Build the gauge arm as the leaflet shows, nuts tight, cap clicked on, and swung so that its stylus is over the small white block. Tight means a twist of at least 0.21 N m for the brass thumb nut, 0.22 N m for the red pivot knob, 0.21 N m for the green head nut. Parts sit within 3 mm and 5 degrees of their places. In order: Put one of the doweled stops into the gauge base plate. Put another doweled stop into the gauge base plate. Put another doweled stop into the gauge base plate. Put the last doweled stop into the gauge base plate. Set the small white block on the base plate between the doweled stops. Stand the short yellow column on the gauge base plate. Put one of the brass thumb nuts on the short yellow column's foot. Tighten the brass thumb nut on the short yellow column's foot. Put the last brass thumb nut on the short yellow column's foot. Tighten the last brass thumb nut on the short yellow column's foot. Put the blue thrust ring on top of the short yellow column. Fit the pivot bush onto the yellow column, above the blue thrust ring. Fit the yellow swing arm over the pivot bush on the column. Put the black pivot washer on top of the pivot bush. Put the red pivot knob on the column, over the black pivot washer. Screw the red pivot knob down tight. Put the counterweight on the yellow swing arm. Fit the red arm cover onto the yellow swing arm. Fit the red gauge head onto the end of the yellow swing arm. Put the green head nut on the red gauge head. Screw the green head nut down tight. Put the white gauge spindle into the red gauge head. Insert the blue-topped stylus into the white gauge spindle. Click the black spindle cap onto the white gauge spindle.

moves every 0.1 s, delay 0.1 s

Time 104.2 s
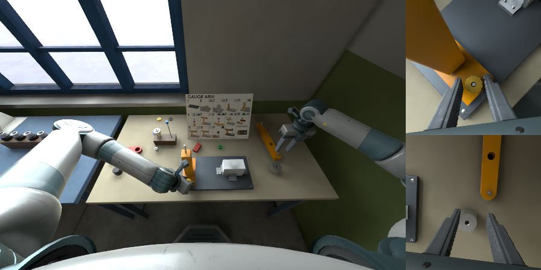C550 R608652351500600500600500502046e654585280 L484677319517591537591500459038e397598321 E500550

L497498499501430500500
L497499498501429500500e556548491
L497499497501428501500e555529500
L497499497501427501500e553506513
L498498497500429501500e547484523
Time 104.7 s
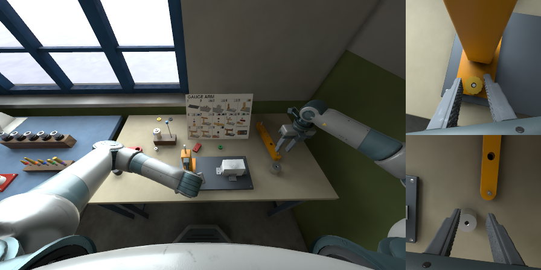C550 R608652351500600500600500502046e654585280 L483677319479591535585500552038e418613320 E500550

L499498497500433501500e536470528
L500497497500444500500e525468525
L499498497500458500500e515471520
L499498498500474500500
hold
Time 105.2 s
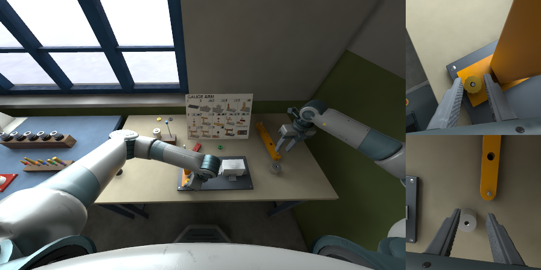C550 R607652351500600500600500502046e654585280 L483677318459591509522500598038e428603328 E500550

hold
hold
hold
L499500499501507500490e504488507
L499500500501516500500e509475514
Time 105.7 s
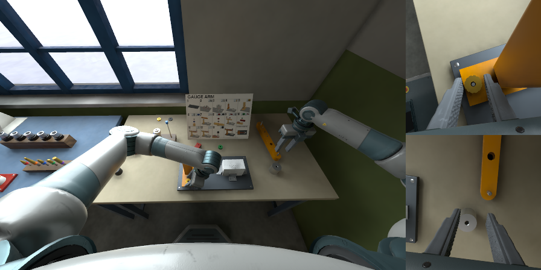C550 R608652351500600500600500502046e654585280 L483676318458591506515500599036e428602329 E500550

L500500501501533500500e516458522
L500499501500547500500
L500499502500560500497
L500499502500567500500
L501499502500571501500
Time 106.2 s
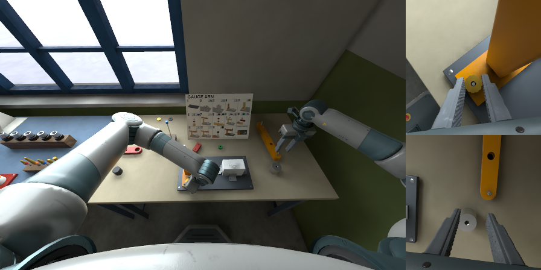C550 R608652351500600500600500502046e654585280 L483677318468591527564499577030e432588336 E500550

L501499501500573501500e479469507
L502499501500573501500e468469504
L502498500501573501500
L502498499501573501500
L502498498501573501500e468442504
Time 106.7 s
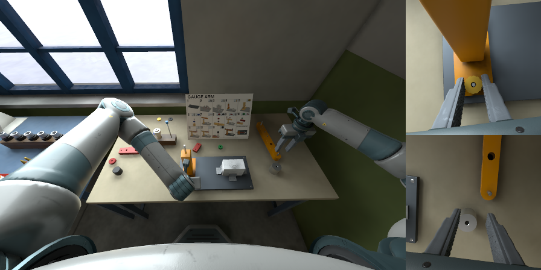C550 R608652352500600500600500502046e654585280 L484677319502591542600499498030e424577338 E500550

L501498497501571501500e457449497
L500498496501569501500e450460490
L500498496501564501500e452469488
L499498496501559501500e465476489
L499497497501551500500e477480492
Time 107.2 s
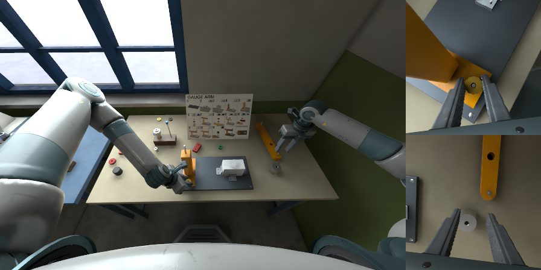C550 R608652351500600500600500502046e654586280 L485678318537591520548499412030e405558335 E500550

L499497498501541500500e487483496
L499497498501529499500e495489498
hold
L499497499501508499500
hold
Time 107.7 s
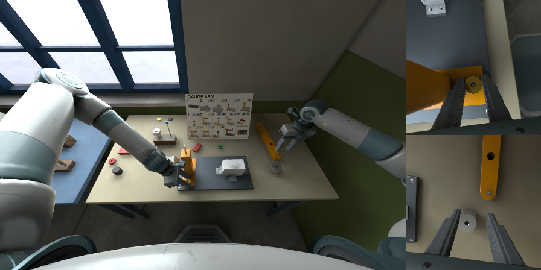C550 R608651351500600500600500502046e654585280 L485677317542591501504500400030e401553334 E500550

hold
hold
L499498499500493500515e486511494
L499498500500484500508e474528486
L498499500500468500500
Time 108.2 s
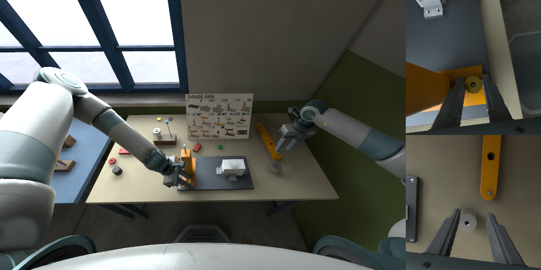C550 R608651351500600500600500502046e654585280 L485676318542591502505500400043e398556333 E500550

L498500500500453500500
L497500501500440500500
L497499502501432500500
L497498502501428499500
L497498502502427499500
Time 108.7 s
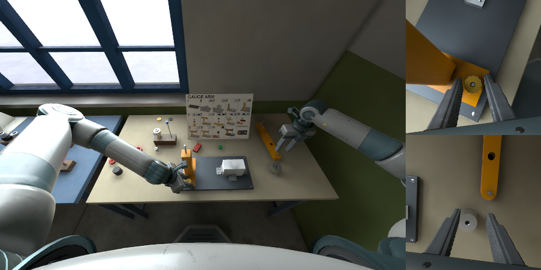C550 R608652351500600500600500502046e655585280 L485677318530591528568500427038e392585323 E500550

L497498501502428499500e547572489
L497499500502430500500e555561493
L497499499501430500500
L497499498501429501500e557548490
L497499497501427501500e556529500
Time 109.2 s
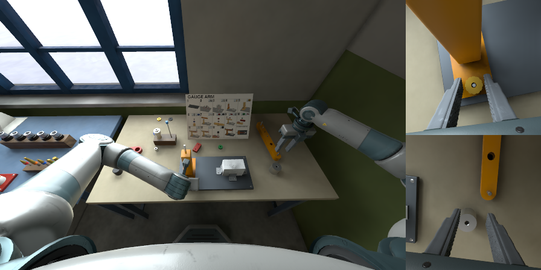C550 R608652351500600500600500502046e654585280 L484677319494591541599499515038e410610319 E500550

L498499496501427501500e553506513
L499499497501429501500e546484524
L499498497501433501500e536470528
L499497498500444500500e524468525
L499498497500458500500e514472519
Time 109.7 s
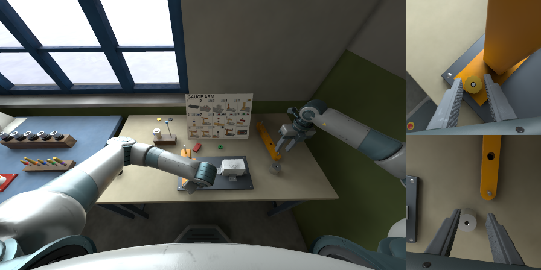C550 R608652351500600500600500502046e654585280 L483677318462591519544500590038e427607326 E500550

L499498498500475500500
L499499498500487500500
hold
hold
hold
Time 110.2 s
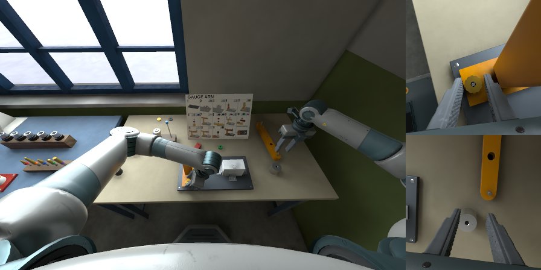C550 R608652351500600500600500502046e654585280 L483677318458591507515500599038e428603328 E500550

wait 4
L498499499
hold
hold
hold
L500499499500507500490e505488508
L500500500500516500500e510474515
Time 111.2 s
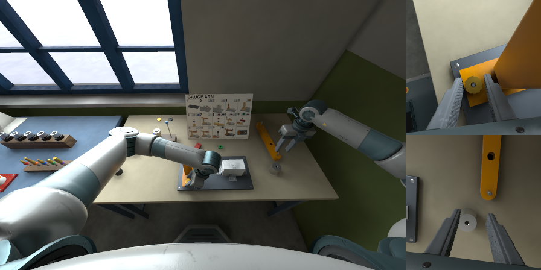C550 R608652351500600500600500502046e654585280 L482677318458591506515500599037e428602329 E500550

L500499500500533500500e516457523
L500499501500547500500
L500499501500560500497e510459518
L500499501500567500500e498468512
L501499501500571500500
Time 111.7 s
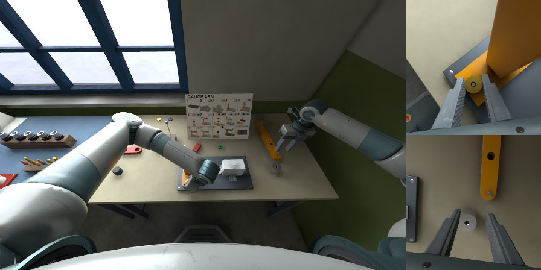C550 R608652351500600500600500502046e654585280 L483677318468591527564499577030e432587336 E500550

L501499500500572501500e476471507
L501499500500572501500e468469504
L502499499500572501500
L502498499500572501500
L502498498500572501500e468441504
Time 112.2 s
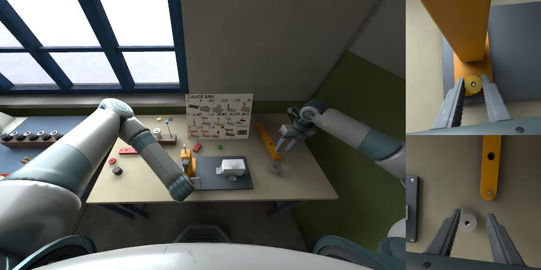C550 R608652351500600500600500502046e654585280 L484677319506590542599499488030e421574338 E500550

L501498497501570501500e458450497
L500498497501568501500e452459491
L500498497501563501500e453469488
L499498497501558501500e464475489
L499498497501551501500e478479493
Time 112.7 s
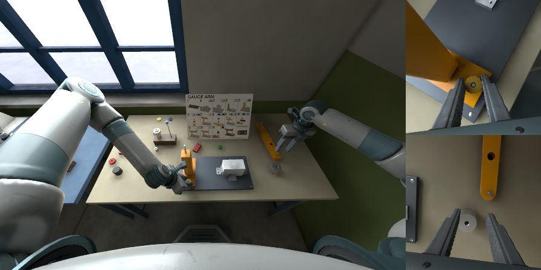C550 R608652351500600500600500502046e654585280 L485677318536591523555499417030e407560336 E500550

L499497498501540500500e489484496
L499497498501528500500e495487499
L499497499500516499500
hold
hold
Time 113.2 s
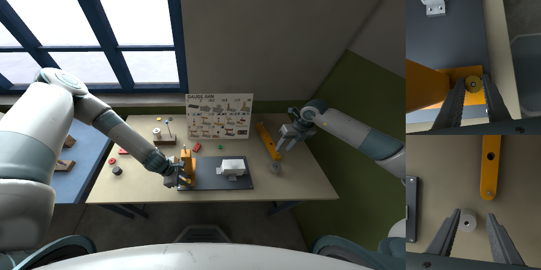C550 R608651351500600500600500502046e654585280 L485677317542591501503500400030e402553334 E500550

hold
hold
L499498499
hold
hold
L499497499
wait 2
L500497499501493500508e488512494
L500497499501484500500e472528486
